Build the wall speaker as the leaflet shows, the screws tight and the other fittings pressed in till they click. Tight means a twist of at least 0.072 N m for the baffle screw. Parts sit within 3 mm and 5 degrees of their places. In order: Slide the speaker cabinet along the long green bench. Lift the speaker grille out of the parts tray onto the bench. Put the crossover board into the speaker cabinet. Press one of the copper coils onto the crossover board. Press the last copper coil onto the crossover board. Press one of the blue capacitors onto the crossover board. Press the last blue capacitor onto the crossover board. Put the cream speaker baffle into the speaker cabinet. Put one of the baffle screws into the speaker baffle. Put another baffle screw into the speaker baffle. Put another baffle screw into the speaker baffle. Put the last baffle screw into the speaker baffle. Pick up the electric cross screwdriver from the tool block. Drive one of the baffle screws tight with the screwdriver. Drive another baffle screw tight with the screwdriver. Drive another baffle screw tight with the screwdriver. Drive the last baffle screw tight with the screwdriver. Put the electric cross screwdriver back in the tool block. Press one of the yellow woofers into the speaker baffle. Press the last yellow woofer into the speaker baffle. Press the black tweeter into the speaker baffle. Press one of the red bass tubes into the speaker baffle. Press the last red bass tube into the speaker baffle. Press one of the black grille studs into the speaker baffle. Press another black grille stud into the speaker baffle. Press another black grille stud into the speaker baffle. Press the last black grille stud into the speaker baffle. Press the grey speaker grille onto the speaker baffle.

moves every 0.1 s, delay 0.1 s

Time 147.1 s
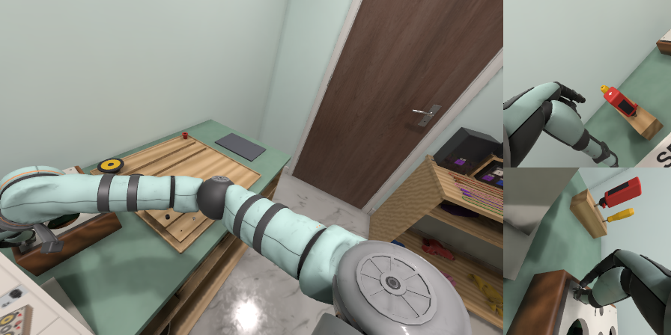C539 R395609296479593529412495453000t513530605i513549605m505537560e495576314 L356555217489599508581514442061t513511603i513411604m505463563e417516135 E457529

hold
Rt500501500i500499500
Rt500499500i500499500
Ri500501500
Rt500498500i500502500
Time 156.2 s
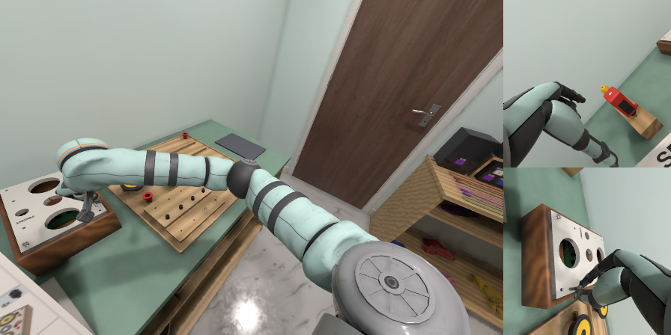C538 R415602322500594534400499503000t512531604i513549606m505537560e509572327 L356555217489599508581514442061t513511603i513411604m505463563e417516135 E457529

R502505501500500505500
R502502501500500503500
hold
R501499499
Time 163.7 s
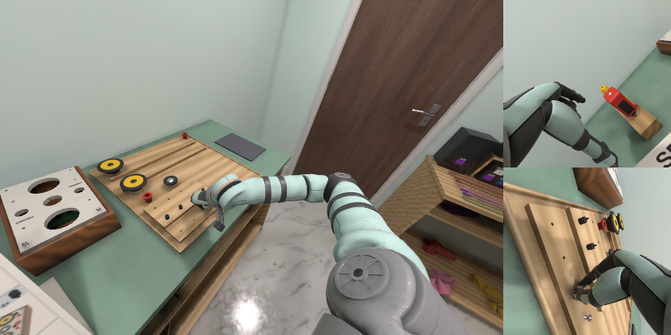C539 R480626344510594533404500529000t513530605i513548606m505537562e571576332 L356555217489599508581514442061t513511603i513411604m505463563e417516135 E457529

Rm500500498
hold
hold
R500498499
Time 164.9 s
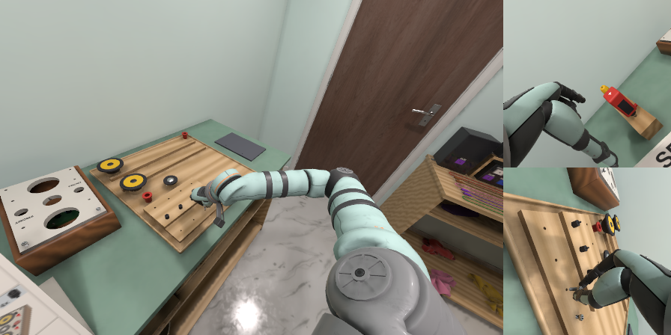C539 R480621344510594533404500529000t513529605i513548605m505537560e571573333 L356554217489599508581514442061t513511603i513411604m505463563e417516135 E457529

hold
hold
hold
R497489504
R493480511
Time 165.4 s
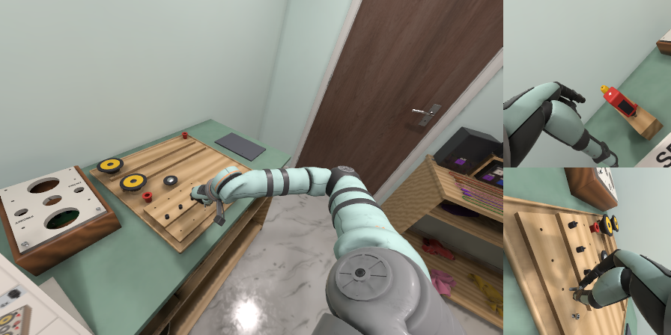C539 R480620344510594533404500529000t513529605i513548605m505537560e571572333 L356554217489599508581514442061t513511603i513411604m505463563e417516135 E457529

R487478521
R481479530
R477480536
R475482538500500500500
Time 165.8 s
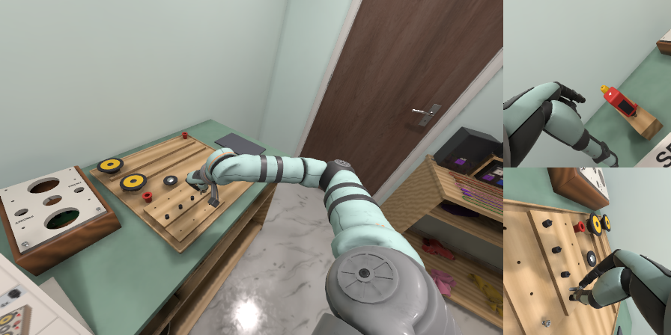C539 R474611353510594533404500529000t513529605i513548605m505537560e566569335 L356554217489599508581514442061t513511603i513411604m505463563e417516135 E457529

R475483539
R476483539
R476483539
R476485539
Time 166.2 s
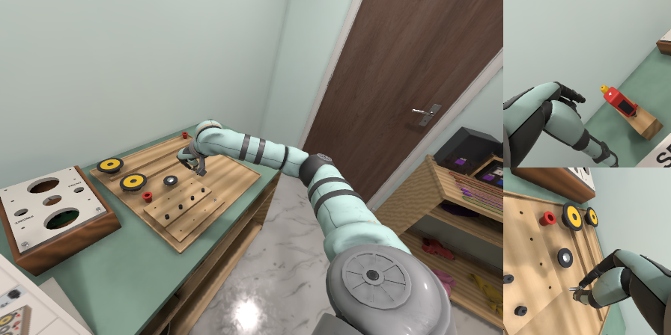C539 R462604371510594532404501529000t513529605i513548605m505537560e553568338 L356554216489599508581514442061t513511603i513411604m505463563e417516135 E457529

R476487538
R477490536
R483499528501501500500
R489507518
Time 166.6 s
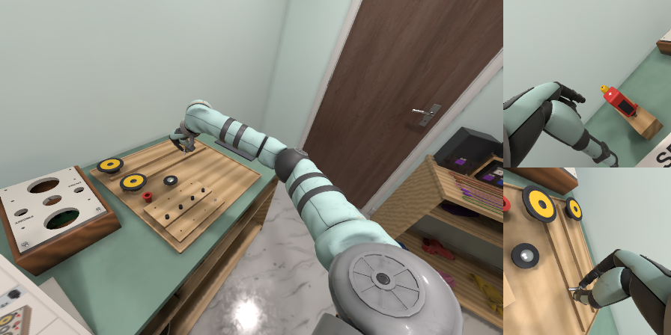C539 R451599388510594531404501529000t513529605i513548605m505537560e535566337 L356554216489599508581514442061t513511603i513411604m505463563e417516135 E457529

R495506509502500500500
hold
hold
hold
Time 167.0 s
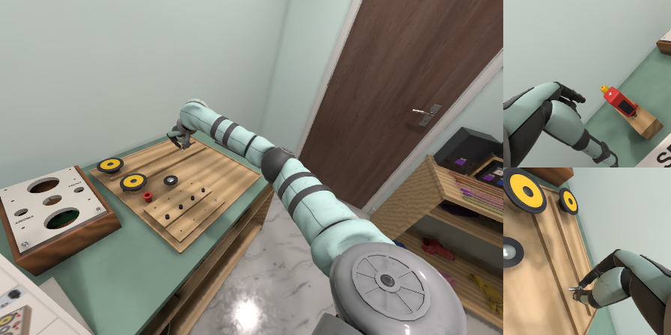C539 R448601393511594532404501530000t513529605i513548605m505537560e529566336 L356554216489599508581514442061t513511603i513411604m505463563e418516135 E457529

hold
B502507504
B504518512
B507531520
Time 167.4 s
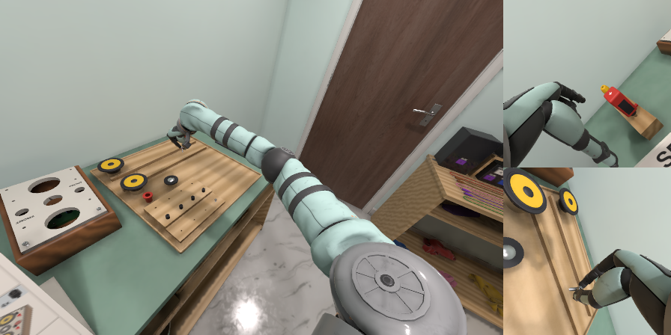C539 R447601393510594533405500530000t513529605i513548605m505537560e527566335 L356554216489599508581514442061t513511603i513411604m505463563e416516134 E457529

B509542528
B511550533
B512556537
B513560539
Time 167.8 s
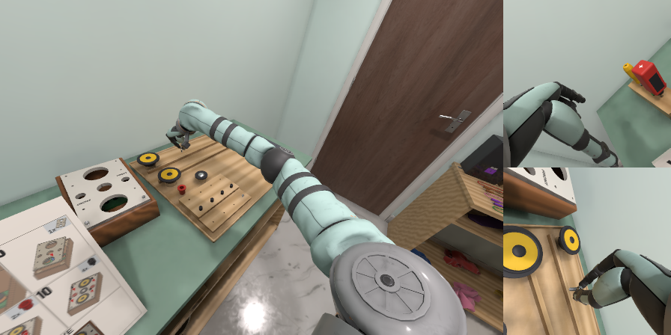C539 R447601392511594533404501530000t513529605i513548605m505537560e528566335 L356555216489599508581514442061t513511603i513411604m505463563e417516134 E457529

B512559539
B511556537
B511551534
B509542529
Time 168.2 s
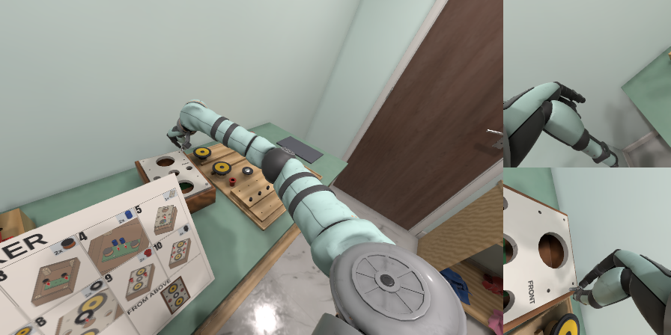C539 R448601393511594533405501530000t513529605i513548605m505537560e530566336 L356555216489599508581514442061t513511603i513411604m505463563e418516135 E457529

B507531521
B505519513
hold
hold
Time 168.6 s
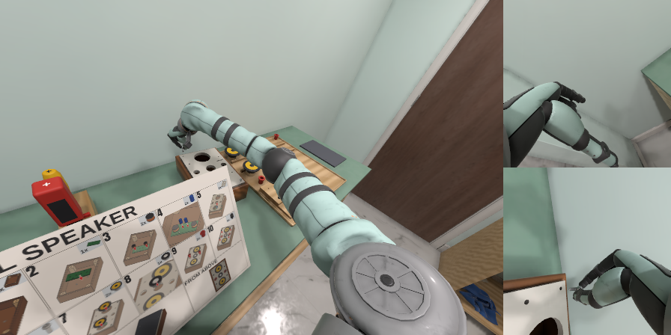C538 R449601393511594533405501530000t513529605i513548605m505537560e531566337 L357555217489599508581514442061t513511603i513411604m505463563e419516136 E457529

hold
hold
hold
hold
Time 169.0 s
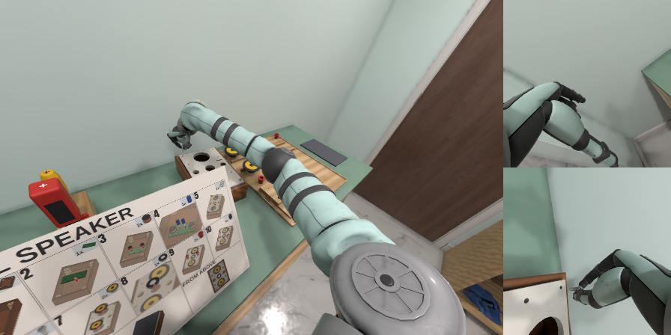C539 R448601393511594533405500530000t513529605i513548605m505537560e528566335 L356554216489599508581514442061t513511603i513411604m505463563e416516134 E457529

hold
hold
hold
R502502500500500501500
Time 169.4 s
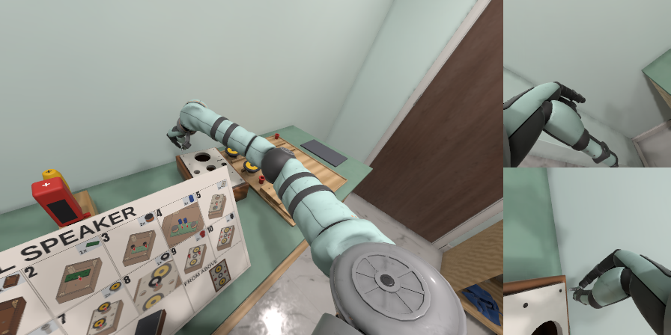C539 R448601393511594533405501530000t513529605i513548605m505537560e529566336 L356554216489599508581514442061t513511603i513411604m505463563e417516135 E457529

R502505500499500502500
R503506501499500503500
R503505501500501503500
R502502500
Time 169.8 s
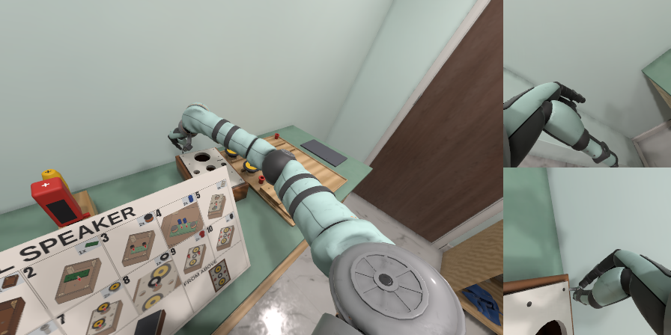C539 R448604393508594532405498530000t513529605i513548605m505537560e530568336 L356554216489599508581514442061t513511603i513411604m505463563e417516135 E457529

hold
hold
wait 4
R501499498
hold
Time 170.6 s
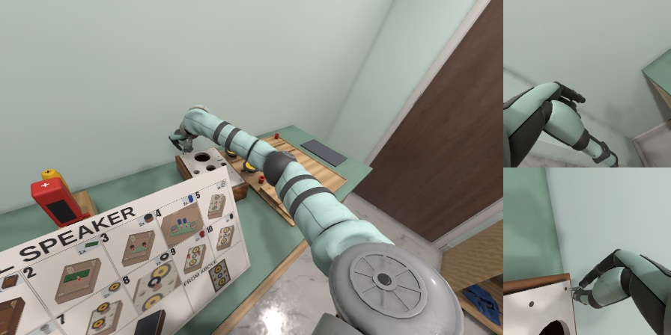C539 R448605393507594532405497530000t513529605i513548605m505537560e530568336 L356554216489599508581514442061t513511603i513411604m505463563e417516135 E457529

hold
hold
R501500500
R501501500499499501500
R501502500
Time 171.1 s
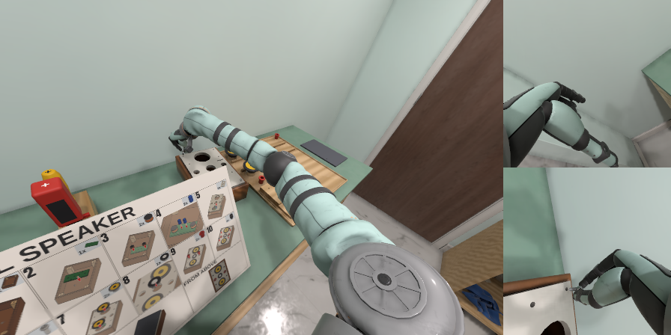C539 R448605393507594532405497530000t513529605i513548605m505537560e530569336 L356554216489599508581514442061t513511603i513411604m505463563e417516135 E457529

R501502499500500500500
R501501499
R501501499
hold
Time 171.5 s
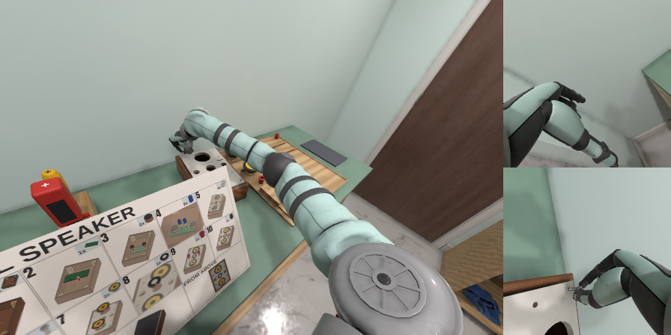C539 R448607393507595531405497530000t513529605i513548605m505537560e530569335 L356554216489599508581514442061t513511603i513411604m505463563e417516135 E457529

hold
hold
R501499499
R501501499
R501501499
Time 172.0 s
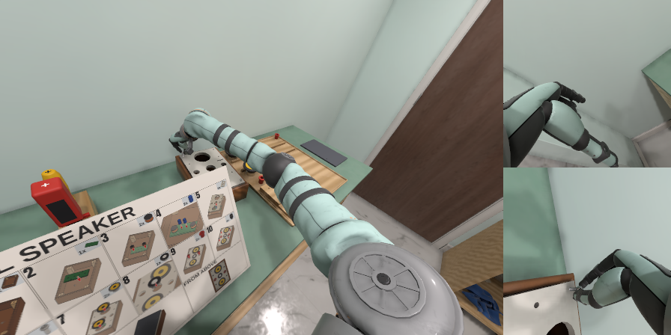C539 R448607393507595531405497530000t513529605i513548605m505537560e530570335 L356554216489599508581514442061t513511603i513411604m505463563e417516135 E457529

R501501499
R502501499
R502501500
hold
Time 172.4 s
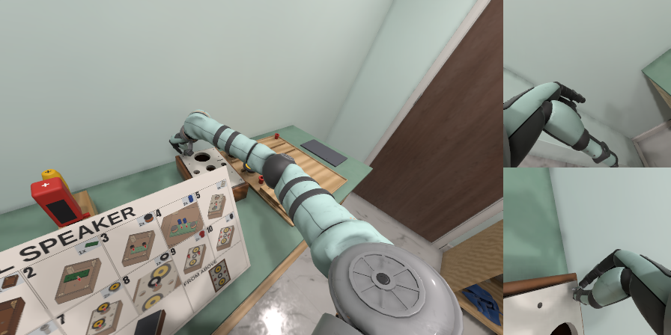C539 R448609393507595531405497530000t513529605i513548605m505537560e530570335 L356554216489599508581514442061t513511603i513411604m505463563e417516135 E457529

R501499499
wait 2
Ri500499500
Rt500501500
Rt500499500i500501500
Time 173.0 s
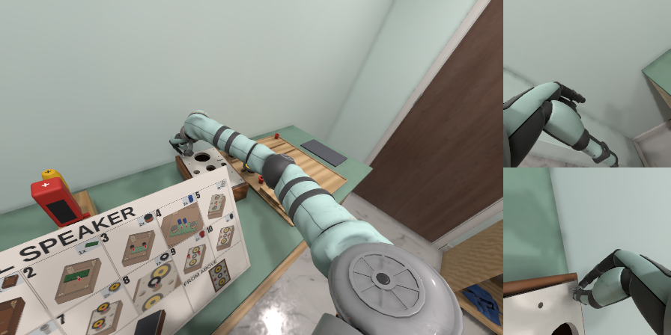C539 R448609393507595531405497530000t513529605i513548606m505537560e530570335 L356554216489599508581514442061t513511603i513411604m505463563e417516135 E457529

Rt500498500
Rt500498500i500502500
Rt500497500i500503500
Rt500496500i499505500m500500501
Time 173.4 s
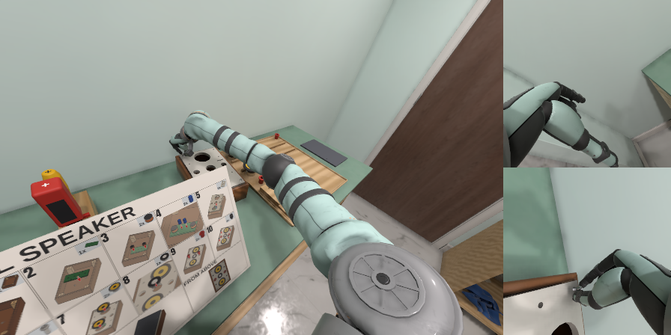C539 R448609393507595531405497530003t512528605i513549606m505537560e530570335 L356554216489599508581514442061t513511603i513411604m505463563e417516135 E457529

Rt500497500
Rm500500501
Rm500500501
hold
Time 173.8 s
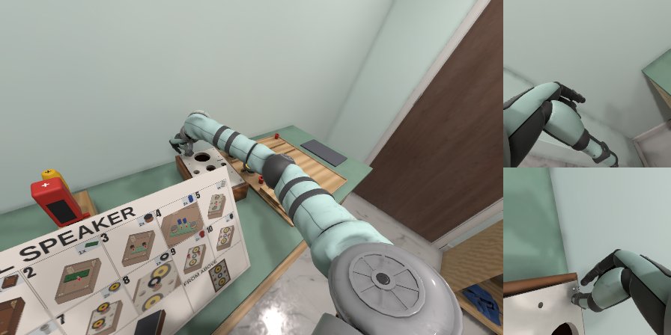C539 R448609393507595531405497530009t512524605i513554606m505537562e530570335 L356554216489599508581514442061t513511603i513411604m505463563e417516135 E457529

hold
R501493499
R501487499
R501484499
R501485499
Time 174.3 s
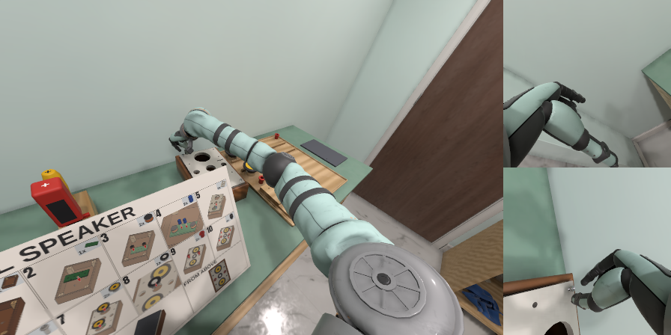C539 R448606393507595531405497530009t512524605i513554606m505537562e530569335 L356554216489599508581514442061t513511603i513411604m505463563e417516135 E457529

R501491499
hold
hold
hold
R501498499e495507497
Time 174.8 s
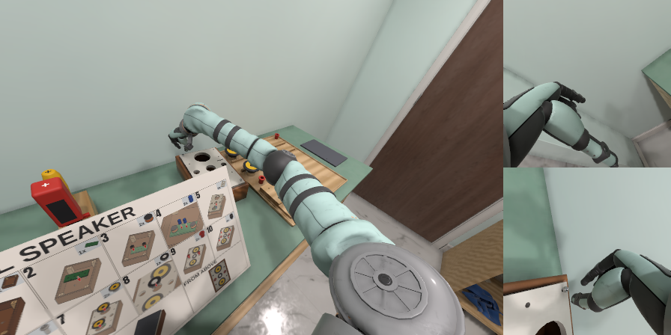C539 R448603393507595531405497530009t512524605i513554606m505537562e530568336 L356554216489599508581514442061t513511603i513411604m505463563e417516135 E457529

Re492515495
Re490517493
Re489517492
Re488515492
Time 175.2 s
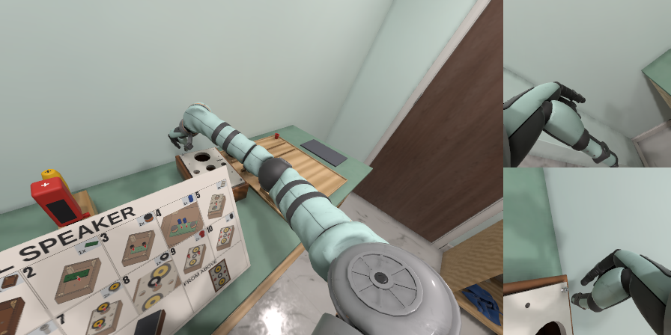C539 R448603393507595531405497530009t512524605i513554606m505537562e528573334 L356554216489599508581514442061t513511603i513411604m505463563e417516135 E457529

R502499499
hold
hold
hold
R509489499500503500500i500501500
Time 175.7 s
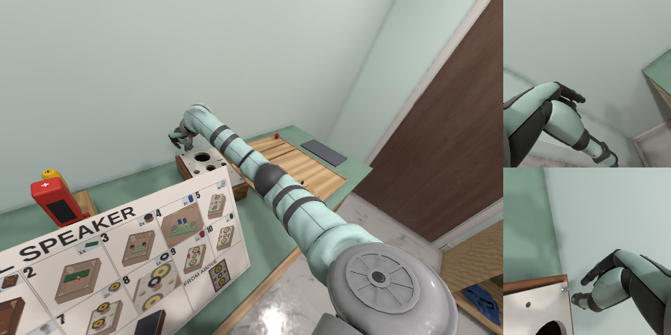C539 R448603393507595531405497530009t512524605i513554606m505537562e526577332 L356554216489599508581514442061t513511603i513411604m505463563e417516135 E457529

R518482498500507500500e511502502
R531485496500511500500
R542491495500516500500
R548496495500518499500
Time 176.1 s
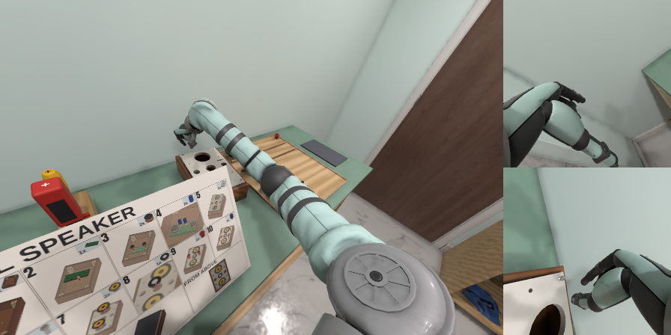C539 R456598392510595531408497539009t512524605i513554606m505537562e532578333 L356554216489599508581514442061t513511603i513411604m505463563e418516135 E457529

R549499495499519499500
R549501495499519500500
R549502495499519499500
R549503494499519499500
